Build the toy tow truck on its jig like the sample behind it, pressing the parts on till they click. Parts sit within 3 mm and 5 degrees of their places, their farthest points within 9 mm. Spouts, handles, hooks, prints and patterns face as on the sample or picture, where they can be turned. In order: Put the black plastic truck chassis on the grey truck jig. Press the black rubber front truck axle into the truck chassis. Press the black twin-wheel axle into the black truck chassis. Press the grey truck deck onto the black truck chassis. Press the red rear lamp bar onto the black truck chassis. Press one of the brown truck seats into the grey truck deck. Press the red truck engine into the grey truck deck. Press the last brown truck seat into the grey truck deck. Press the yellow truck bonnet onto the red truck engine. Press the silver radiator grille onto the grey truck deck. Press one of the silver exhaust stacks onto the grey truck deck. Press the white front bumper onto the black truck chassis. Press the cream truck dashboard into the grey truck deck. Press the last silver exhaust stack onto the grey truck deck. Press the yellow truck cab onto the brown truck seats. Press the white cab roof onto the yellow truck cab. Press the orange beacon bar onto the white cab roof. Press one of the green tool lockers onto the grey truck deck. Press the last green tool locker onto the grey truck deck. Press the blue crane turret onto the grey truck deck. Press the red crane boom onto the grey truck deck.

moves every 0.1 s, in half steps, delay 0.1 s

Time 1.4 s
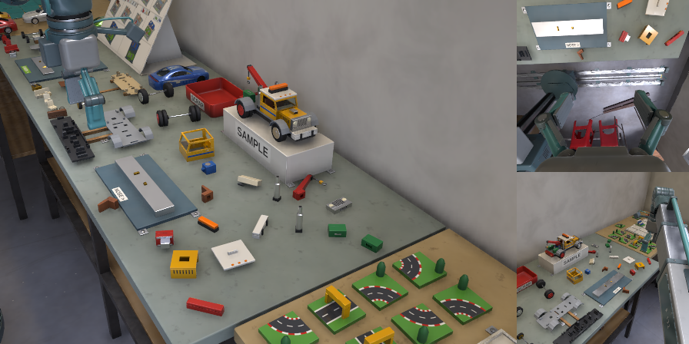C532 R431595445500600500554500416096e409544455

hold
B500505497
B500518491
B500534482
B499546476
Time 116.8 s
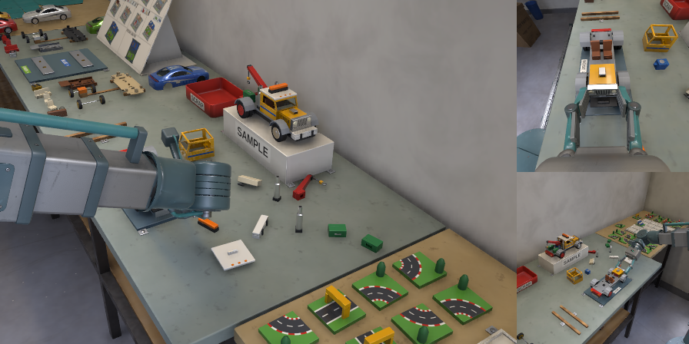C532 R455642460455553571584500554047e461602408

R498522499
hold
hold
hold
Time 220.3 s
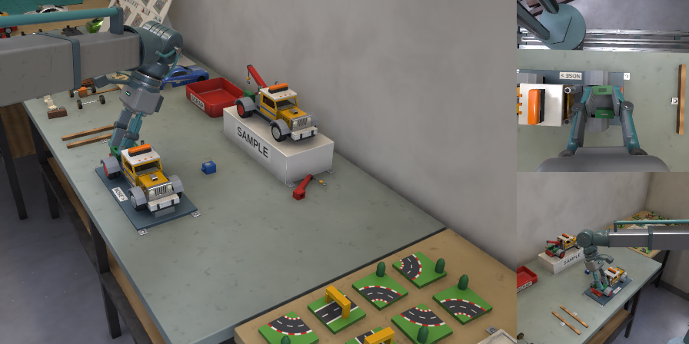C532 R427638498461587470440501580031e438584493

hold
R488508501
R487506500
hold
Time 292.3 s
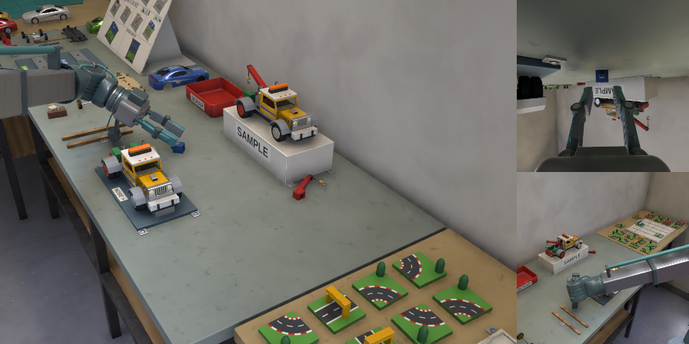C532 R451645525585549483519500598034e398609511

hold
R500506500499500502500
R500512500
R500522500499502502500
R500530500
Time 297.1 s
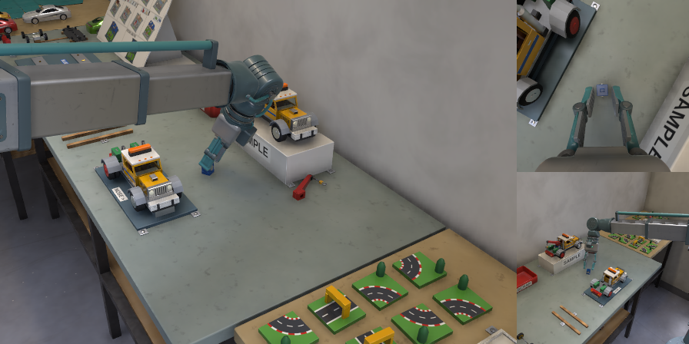C532 R474645500457588521546502589029e482590471

R497480505450566494500
R497492505443578491500
R497496505440586487500
R497500505440592483500
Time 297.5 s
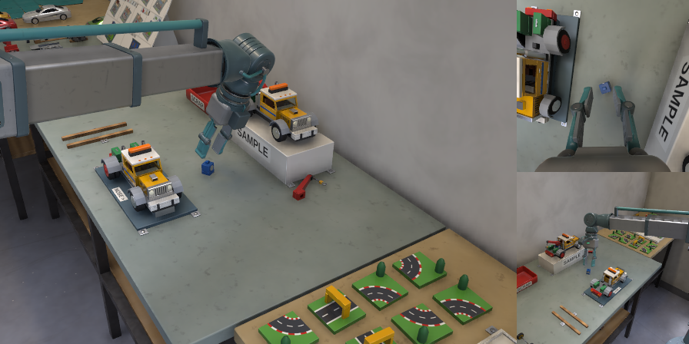C532 R474640501465593511573520566034e478583476

R497500505442594477500
R497500505446594474500
R497498505450592470500
R496498505455588468500
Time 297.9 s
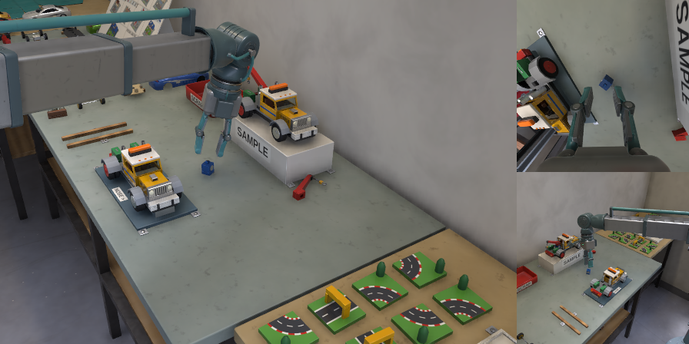C532 R474640502477597494596524512034e472581486

R496500505463574470500
R498500504474558476500
R499504502484538483500
R499506502
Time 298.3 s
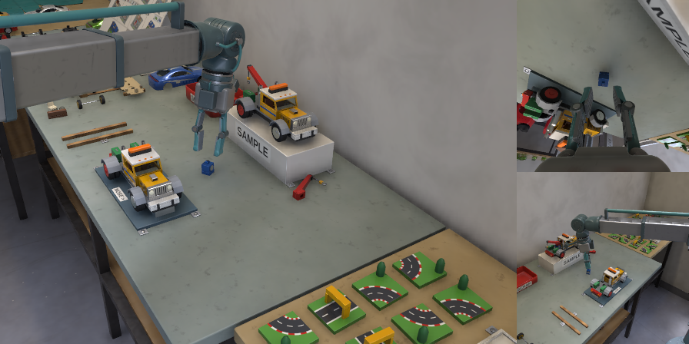C532 R473640503487597480593505464034e466581494

R499514502495508496500
R500518500
R500516500
R500510500
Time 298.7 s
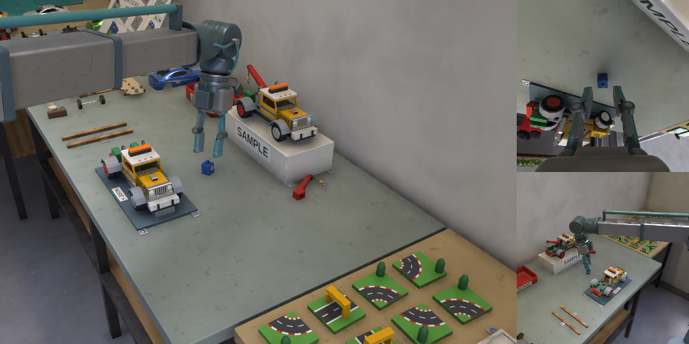C532 R473642503489597477590499456034e465583496

hold
hold
hold
R501510498501500503500
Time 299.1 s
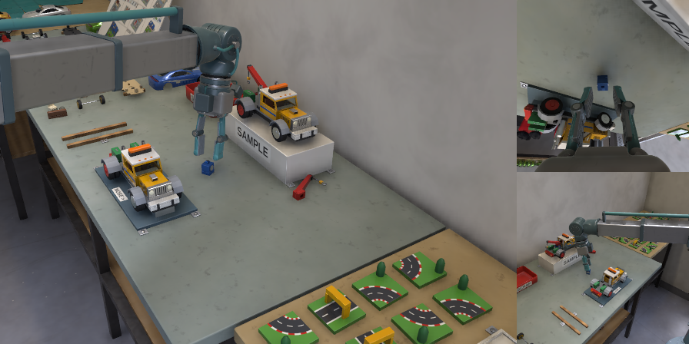C532 R473643503489597476590499456034e465584496

R501520498
R501528498
R500530500499498502466
R500522500
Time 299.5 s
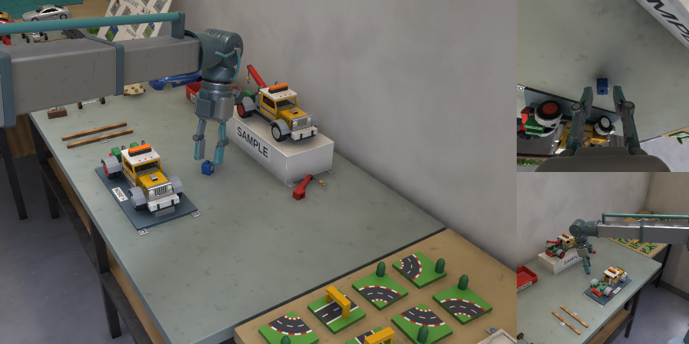C532 R473646503488597477590500456034e466586495

R500514500500500500500
hold
R500502500
hold
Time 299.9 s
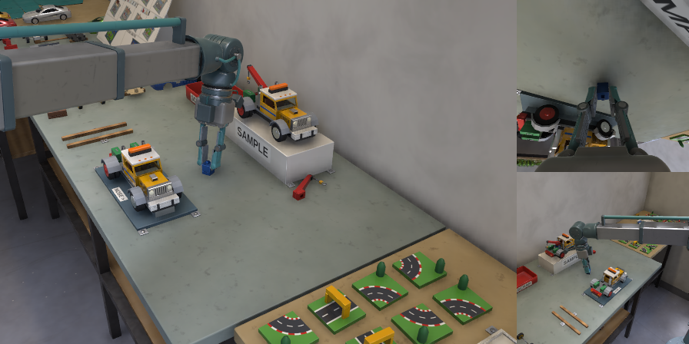C532 R473649503488597477590500456019e466589496

hold
hold
hold
R500490500
R498474499500498500500
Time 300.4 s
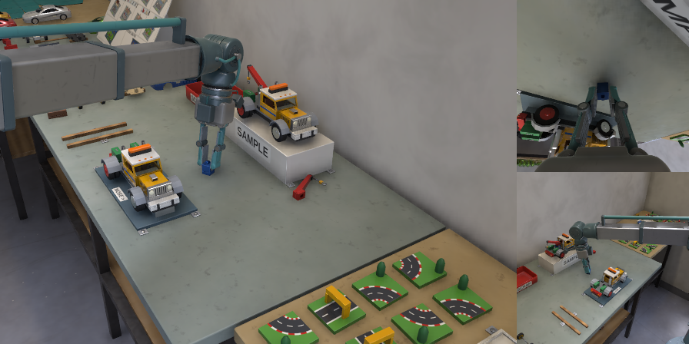C532 R473649503488597477590500456019e466589496

R490446498502492501500
R476422495503482499500
R450404490504464500500
R424398484505444498500
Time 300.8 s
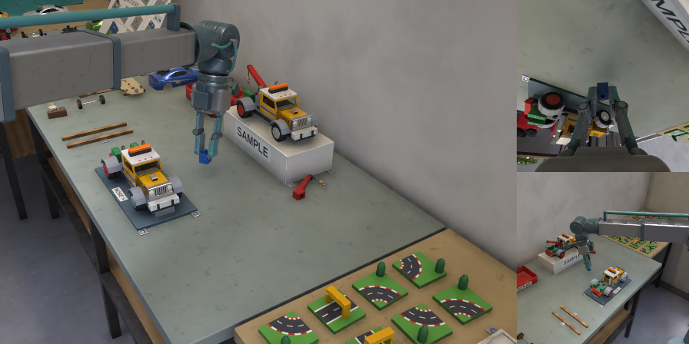C532 R471639502490597477592501462019e464583495

R396404477504424497500
R377418475504410497500
R370444472499404497500
R373468473496406498500
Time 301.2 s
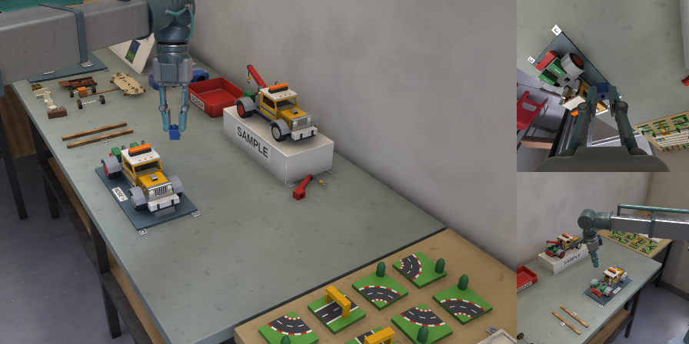C532 R453624499501597478600500505019e445568490

R391488477495418497500
R414498481496436498500
R443502489496458498500
R468508494497476501500
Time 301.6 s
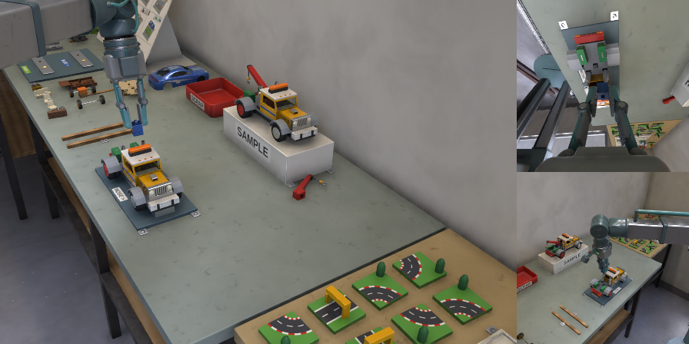C532 R436621495513597479588499548019e421565484

R487522499
R496540500
R500560500
R500570500
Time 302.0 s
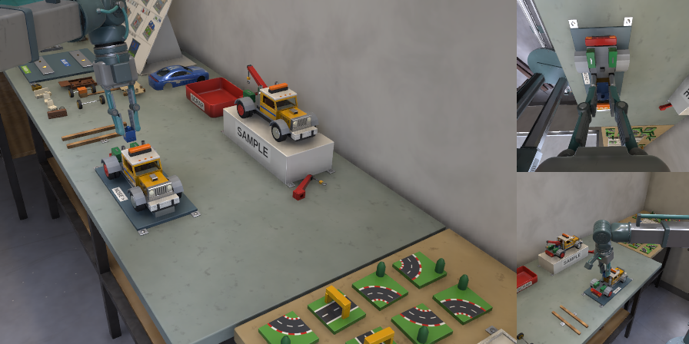C532 R433626494514597478584500554019e416568483

R500564500
R500548500
R500526500
hold
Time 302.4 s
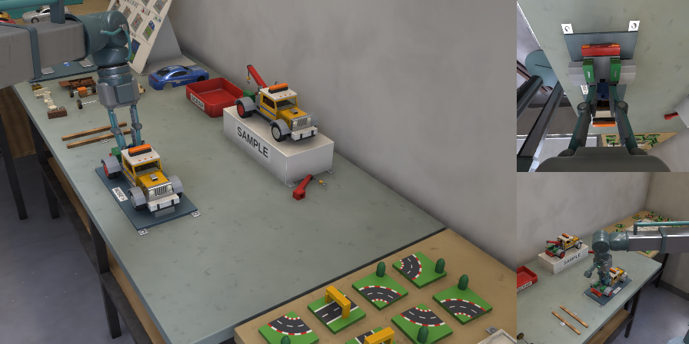C532 R433636494514597478584500554019e417576483

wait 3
R500502500
R500504500
R500508500
R500510500
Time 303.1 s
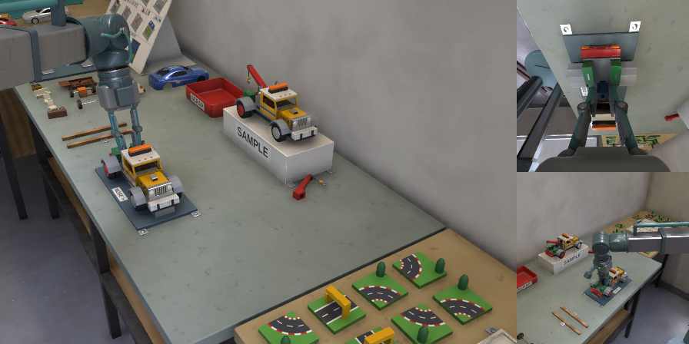C532 R433637494514597478584500554019e417578483

R500512500
R500512500
hold
hold
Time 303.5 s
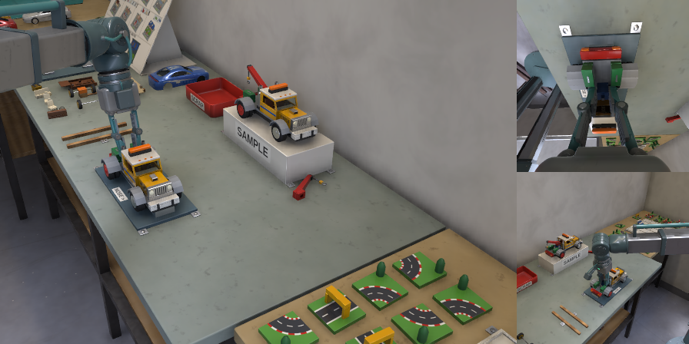C532 R433638494514597479584500554019e417579483

R500510500
R500518500
R500524500
R500530500
hold
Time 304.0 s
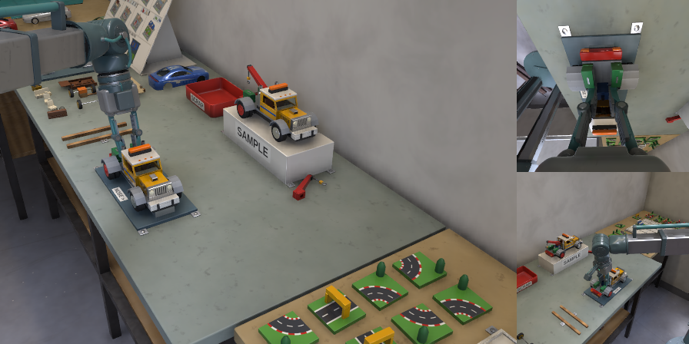C532 R433639494515597478584499554019e416580484

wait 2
R503518499500500500500
R501508498501500498510
R501506498501500498506
hold
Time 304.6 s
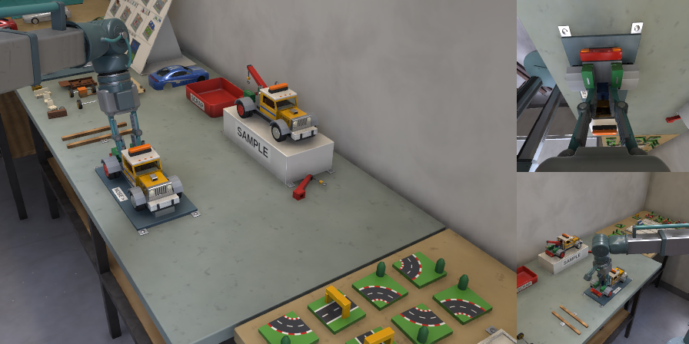C532 R433639494515596478584499554019e416580484

hold
R501498498
R500486500
R500472500
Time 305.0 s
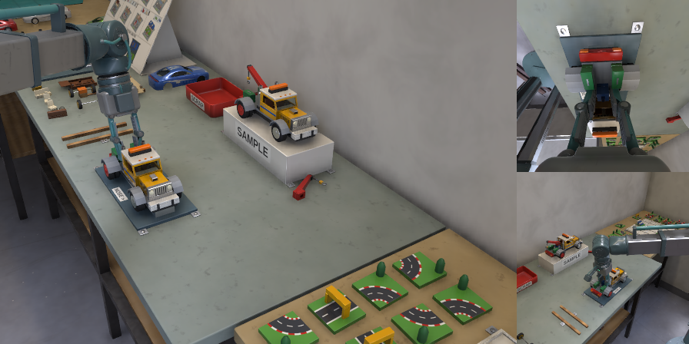C532 R433639494515596478584499554025e416580483

R502444501
R504422500501504498500
R514412498506518496500
R527418495512536493500
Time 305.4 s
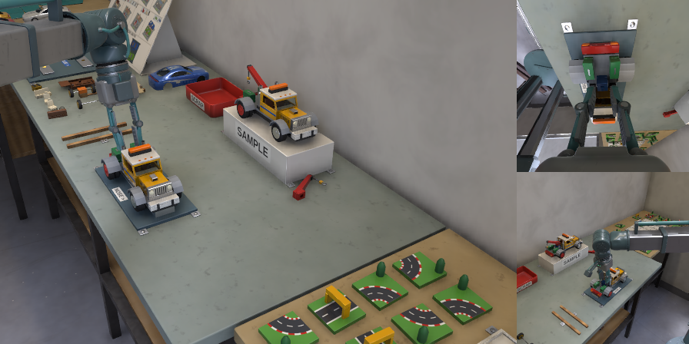C532 R433632494516596479584498554025e416574483

R545442493519560487500
R561466493525578485500
R572486492530594483500
R579494493534602485500
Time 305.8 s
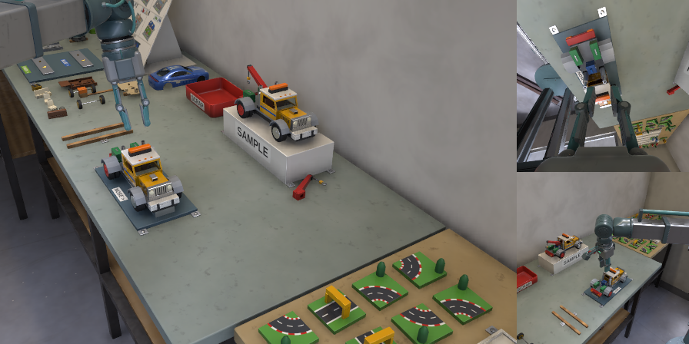C532 R440621493516597483596489527025e421564480

R582498490535606488500
R582498490536606490500
R581500492537606493500
R581500492536606495500
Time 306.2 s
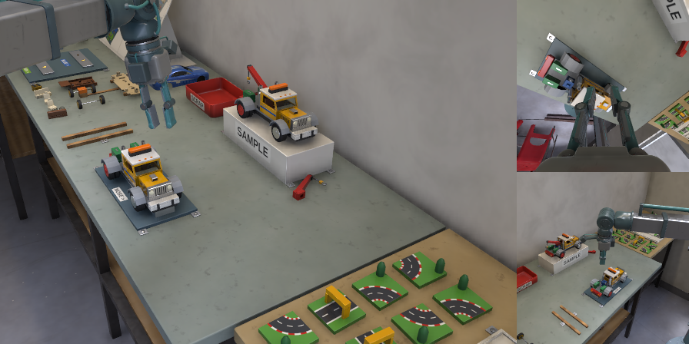C532 R453620492516598493592483466025e432563474

R582500490537606497500
R582500490536608499500
R582500490536608504500
R581500492537606506500
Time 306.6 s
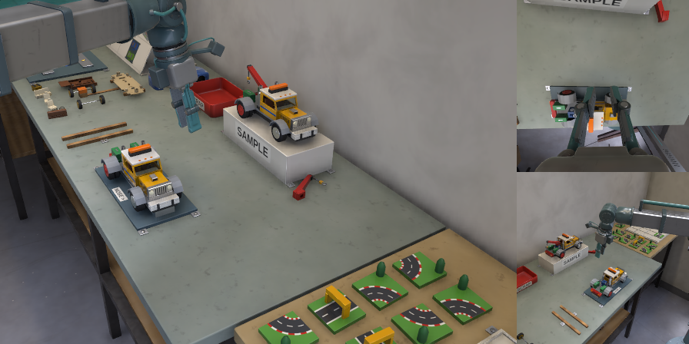C532 R467620490517599504554494416025e444563467

R582500490538606509500
R582500490537606511500
R582500490537606515500
R581500492536606517500
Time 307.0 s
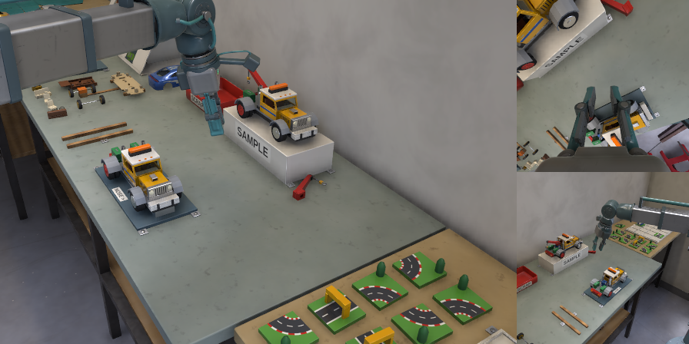C532 R480620489518597514496515401025e455563461

R581500492537604520500
R579498491538604522500
R580500489538602527500
R582500490539602530500
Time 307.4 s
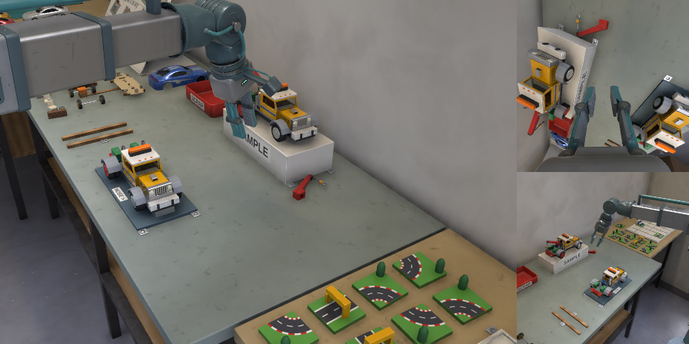C532 R494620488518595524439530427025e466564456

R582500490538602531500
R582500490537600533500
R580502489537598535500
R577508492536592537500
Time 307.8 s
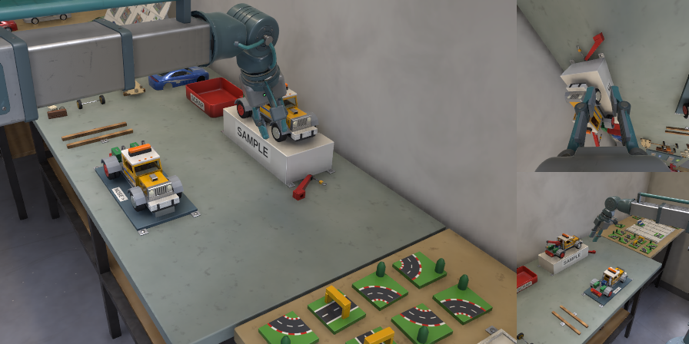C532 R508620486519592534405526481025e479566450

R565526493530580534500
R554548494527564528500
R535574497517542519500
R521592497510524511500
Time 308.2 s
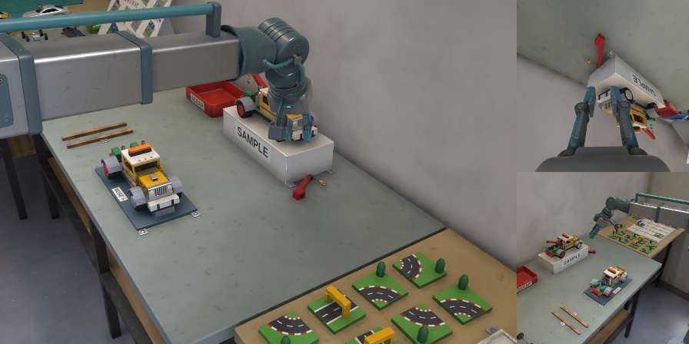C532 R519623485519589542405505531025e489570445

R509600500
R503598499
R500578500
R500554500
